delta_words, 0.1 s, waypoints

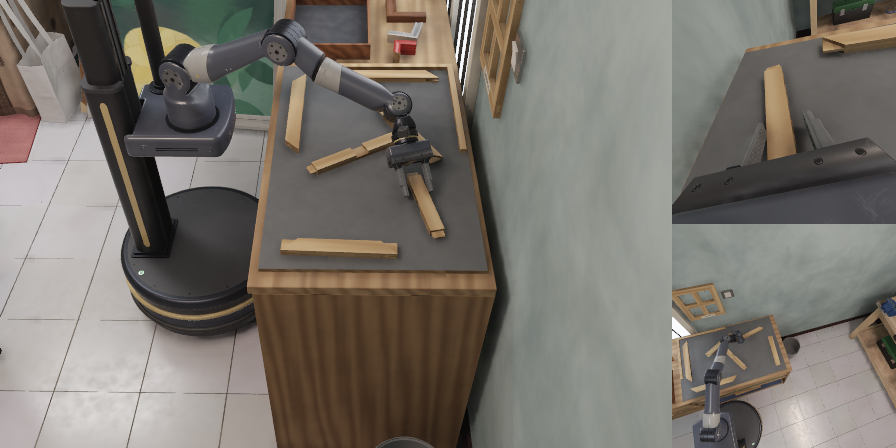R 197 1215 1266, 21 57 -79, -97 1 -26, 54. Base. Camera 1253, -1 73 69, 100 1 0

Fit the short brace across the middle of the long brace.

R left 7 down 1 near 1 cw 1 close 1 B500500500
